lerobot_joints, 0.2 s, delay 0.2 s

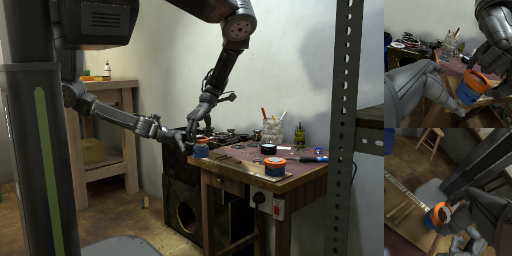R joints 76 5 -124 70 -59 73 48, 375 -33 631, 0 0 -100, -99 -11 0, 53, tips 13 7 105, 20 72 106, 5 73 105, -8 36 47, -18 35 43. L joints -6 24 -40 87 -57 7 143, 383 16 586, 8 -89 -44, -100 -9 0, 61, tips 12 11 103, 13 -89 104, 5 -36 62, -9 -34 55, -18 -33 50. Torso joints 621. Base. Camera -233 -819 858, 58 79 -19, 80 -60 -4
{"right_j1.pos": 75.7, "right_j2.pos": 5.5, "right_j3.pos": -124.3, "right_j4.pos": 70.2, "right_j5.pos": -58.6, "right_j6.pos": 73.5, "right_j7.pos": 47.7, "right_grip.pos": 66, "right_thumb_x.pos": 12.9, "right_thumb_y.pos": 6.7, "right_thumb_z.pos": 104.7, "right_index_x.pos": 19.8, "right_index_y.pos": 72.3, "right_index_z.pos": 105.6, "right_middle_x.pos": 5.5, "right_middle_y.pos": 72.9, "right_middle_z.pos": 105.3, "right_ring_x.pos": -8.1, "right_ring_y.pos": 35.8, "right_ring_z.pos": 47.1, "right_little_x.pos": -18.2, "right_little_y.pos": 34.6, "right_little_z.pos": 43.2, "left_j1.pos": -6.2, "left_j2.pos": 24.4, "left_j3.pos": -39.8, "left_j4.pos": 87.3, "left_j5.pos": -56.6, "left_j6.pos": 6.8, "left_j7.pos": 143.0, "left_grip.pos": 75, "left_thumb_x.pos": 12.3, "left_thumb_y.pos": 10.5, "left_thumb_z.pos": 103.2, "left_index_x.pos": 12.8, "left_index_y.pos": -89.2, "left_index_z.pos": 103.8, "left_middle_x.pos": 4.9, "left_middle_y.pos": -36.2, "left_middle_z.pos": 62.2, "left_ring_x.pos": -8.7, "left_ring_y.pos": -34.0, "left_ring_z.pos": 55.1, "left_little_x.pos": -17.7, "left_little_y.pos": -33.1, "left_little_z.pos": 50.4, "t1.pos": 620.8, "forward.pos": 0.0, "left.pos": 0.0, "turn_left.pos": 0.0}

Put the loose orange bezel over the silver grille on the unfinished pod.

{"right_j1.pos": 75.4, "right_j2.pos": 5.2, "right_j3.pos": -124.8, "right_j4.pos": 69.9, "right_j5.pos": -59.2, "right_j6.pos": 72.7, "right_j7.pos": 48.1, "right_grip.pos": 47, "right_thumb_x.pos": 12.9, "right_thumb_y.pos": 31.2, "right_thumb_z.pos": 100.7, "right_index_x.pos": 19.3, "right_index_y.pos": 59.8, "right_index_z.pos": 104.6, "right_middle_x.pos": 4.5, "right_middle_y.pos": 60.4, "right_middle_z.pos": 103.3, "right_ring_x.pos": -8.2, "right_ring_y.pos": 35.9, "right_ring_z.pos": 46.8, "right_little_x.pos": -17.9, "right_little_y.pos": 34.7, "right_little_z.pos": 43.3, "left_j1.pos": -6.2, "left_j2.pos": 24.1, "left_j3.pos": -39.8, "left_j4.pos": 87.1, "left_j5.pos": -56.7, "left_j6.pos": 6.8, "left_j7.pos": 142.9, "left_grip.pos": 57, "left_thumb_x.pos": 12.4, "left_thumb_y.pos": 1.7, "left_thumb_z.pos": 105.0, "left_index_x.pos": 12.8, "left_index_y.pos": -78.4, "left_index_z.pos": 105.5, "left_middle_x.pos": 4.9, "left_middle_y.pos": -36.2, "left_middle_z.pos": 62.0, "left_ring_x.pos": -8.7, "left_ring_y.pos": -34.0, "left_ring_z.pos": 55.1, "left_little_x.pos": -17.9, "left_little_y.pos": -33.1, "left_little_z.pos": 49.9, "t1.pos": 620.8, "forward.pos": 0.1, "left.pos": 0.0, "turn_left.pos": 0.0}
